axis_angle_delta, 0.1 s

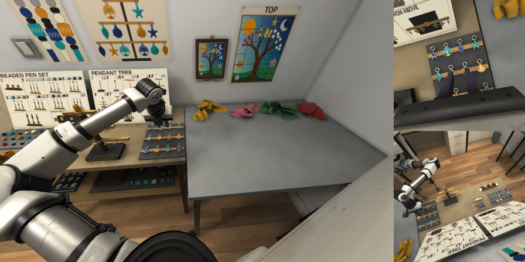R 753 -107 100, 38 -14 -91, -36 -93 0, 26. Base. Camera 246 -37 483, 68 -33 -66, -44 -90 0

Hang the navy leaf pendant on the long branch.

position: 4.2 -2.3 -1.8; rotation: 0.33 0.94 0.06 9.1
base: 0.0 0.0 0.0
